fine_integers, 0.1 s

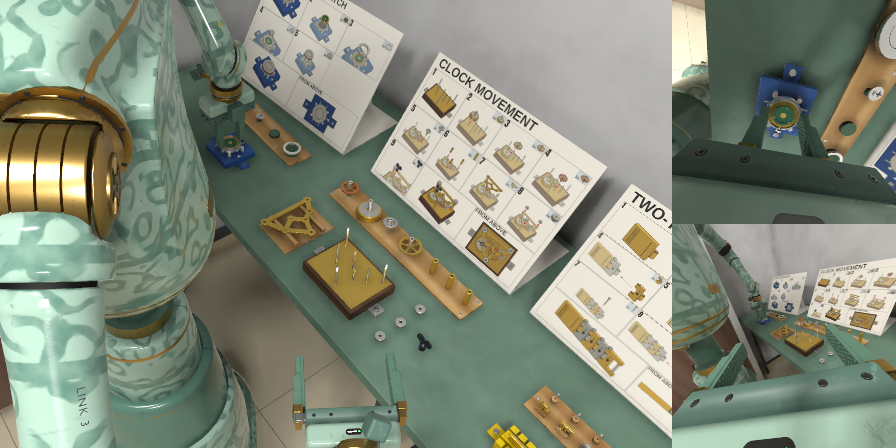R 318 -248 236, 6 100 -7, 100 -6 3, 110. L 166 446 44, 1 1 -100, 85 53 1, 39. Base. Camera 197 -654 978, 14 66 -74, 99 -12 8
31777,-24759,23616,-12916,-12540,-12376,11000,16639,44591,4426,15188,27444,164,3932,0,0,0

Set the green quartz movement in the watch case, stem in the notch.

31790,-24737,23615,-12916,-12542,-12376,11000,16552,44489,4398,15181,27432,179,4415,21,10,-1
